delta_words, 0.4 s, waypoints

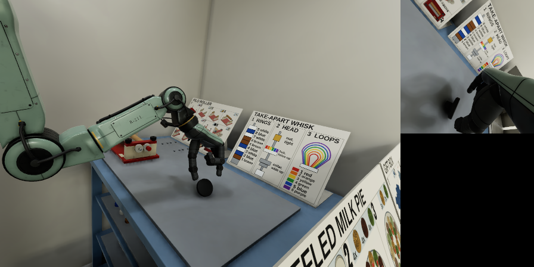R 60 283 600, 18 94 -30, 87 0 50, 48, tips 19 10 148, 20 102 150, 8 53 90, -14 48 80. Base. Camera 370, 3 25 97, 99 -13 0

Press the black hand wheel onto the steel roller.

R left 1 down 6 near 3 tipaway 1 cw 1 tipleft 1 open 1t500500500i500500500m500500500r500500499 B500500500
